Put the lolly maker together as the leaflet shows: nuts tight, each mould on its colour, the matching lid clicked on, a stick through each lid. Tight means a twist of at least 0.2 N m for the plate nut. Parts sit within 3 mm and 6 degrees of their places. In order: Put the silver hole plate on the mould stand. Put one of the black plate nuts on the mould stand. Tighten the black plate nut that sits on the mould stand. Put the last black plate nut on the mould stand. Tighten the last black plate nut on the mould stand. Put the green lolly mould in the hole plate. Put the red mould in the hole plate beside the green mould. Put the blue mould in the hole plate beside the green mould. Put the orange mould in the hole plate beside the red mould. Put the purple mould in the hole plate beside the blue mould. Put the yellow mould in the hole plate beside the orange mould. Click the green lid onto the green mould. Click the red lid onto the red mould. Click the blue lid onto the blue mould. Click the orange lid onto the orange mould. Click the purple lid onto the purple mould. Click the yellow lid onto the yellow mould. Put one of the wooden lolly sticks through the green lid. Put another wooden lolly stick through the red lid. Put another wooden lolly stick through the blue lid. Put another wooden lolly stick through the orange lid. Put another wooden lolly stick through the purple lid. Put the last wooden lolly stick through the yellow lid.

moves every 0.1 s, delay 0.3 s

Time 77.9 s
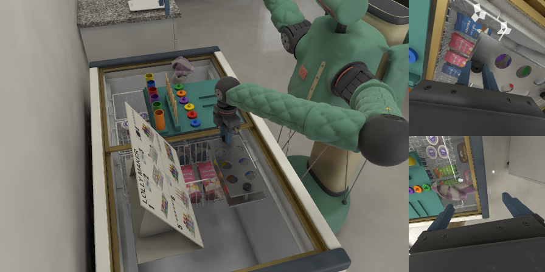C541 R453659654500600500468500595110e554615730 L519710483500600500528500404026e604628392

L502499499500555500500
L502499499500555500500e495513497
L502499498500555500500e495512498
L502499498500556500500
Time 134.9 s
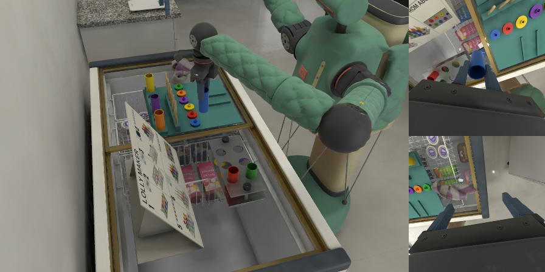C541 R453659654500600500468500595110e554615730 L503673493500600500539500592034e588628399

L538512458e546521475
L537515458500497499500e545523478
L537518458499496499500e547525479
L534520462499496500500e544525483
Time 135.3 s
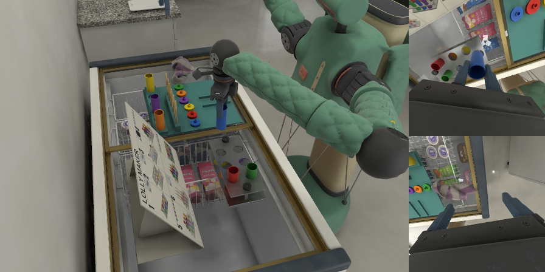C541 R453658654500600500468500595110e554615730 L518678475499600501536500593034e609636387

L528523470e536523487
L519523479500499500500e524520491
L510518489e510512496
L505513495
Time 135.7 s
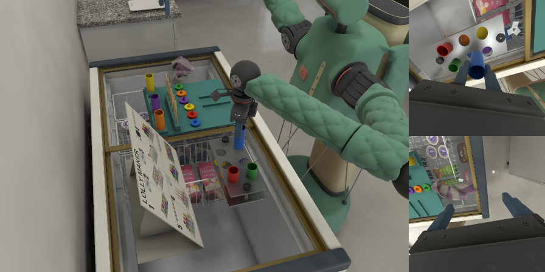C541 R453659654500600500468500595110e554615730 L531686461499600500531500595034e624644381

L502505499
hold
hold
L502504500
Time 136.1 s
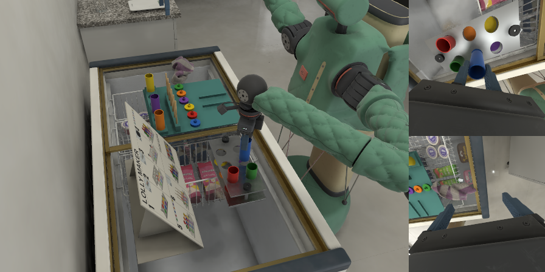C541 R453659654500600500468500595110e554616730 L534693457500600500531500595034e632650378

L502509499
L502514499
L501517499
L501522500
L501526500e496507499
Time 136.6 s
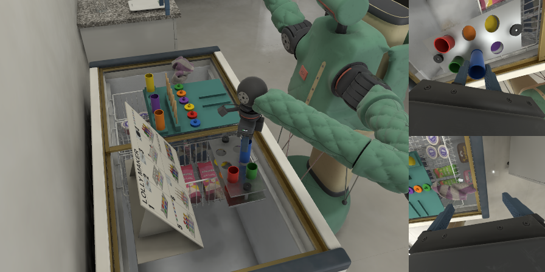C541 R453659654500600500468500595110e554616730 L535695457500600500531500595034e633651378

L502522500
L502513499
L502506500
L501501500
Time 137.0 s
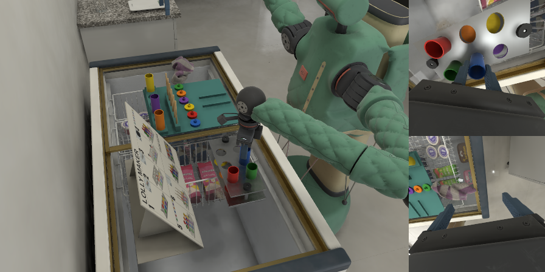C541 R453659654500600500468500595110e554615730 L534704457500600500531500595034e632654377

hold
hold
L501499499500500500514
hold
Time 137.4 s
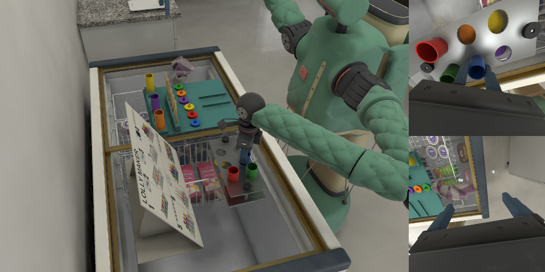C541 R453659654500600500468500595110e554615730 L535708457500600500531500595034e633655377

hold
L501499500
L501496500
L501490500
L500481500
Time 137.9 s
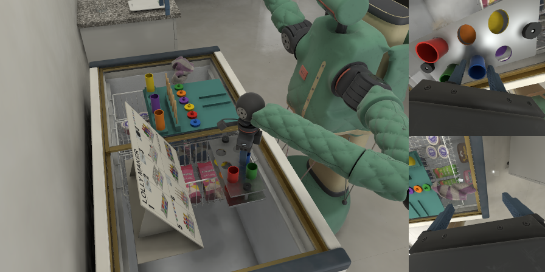C541 R453659654500600500468500595110e554615730 L535708456500600500531500595048e633655377

L498471502
L489466508e482484505
L477465516e467476510
L466470524e452475515
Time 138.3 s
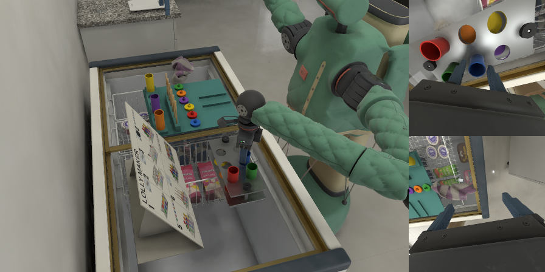C541 R453659654500600500468500595110e554615730 L534704457500600500531500595048e632654377

L460476528500499500500e446478518
L456481530e444479521
L457483529e446481523
L457484529500499500500e447483525
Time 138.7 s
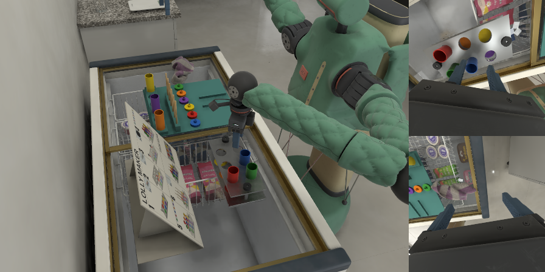C541 R453659654500600500468500595110e554615730 L526691463500600500531500595048e621646381

L457485530e448485527
L457486530e450488528
L456485530e451489530
L456486530500499501500e453490532
